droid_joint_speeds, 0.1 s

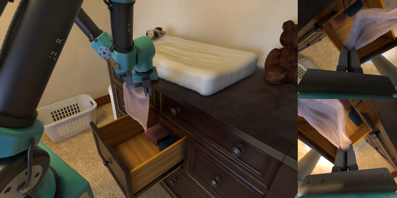R joints -11 30 133 -69 20 33, 534 -157 450, 21 5 -98, 66 -74 10, 5. L joints -28 42 117 -38 18 1, 569 -28 449, 18 -22 -96, -87 -48 -6, 5. Camera 26 -558 805, 67 53 -52, 59 -80 -5

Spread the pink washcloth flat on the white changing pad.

[0.00, 0.00, 0.00, 0.00, 0.00, 0.00, 0.95, 0.00, 0.00, 0.00, 0.00, 0.00, 0.00, 0.95]
